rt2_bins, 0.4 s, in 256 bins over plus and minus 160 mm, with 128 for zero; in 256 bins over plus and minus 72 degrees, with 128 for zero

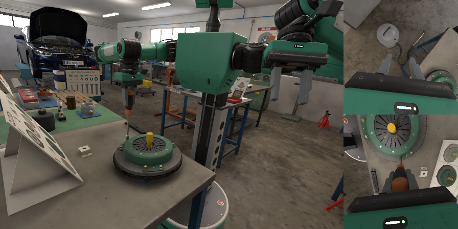R 528 -76 247, 0 0 -100, 99 12 0, 29. L 502 456 384, 43 21 -88, 42 -91 0, 45. Base. Camera 948 489 445, -74 -59 -33, -64 76 9

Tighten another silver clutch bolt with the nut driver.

0 125 125 129 128 129 208 254 128 128 128 128 128 128 150 128 128 128
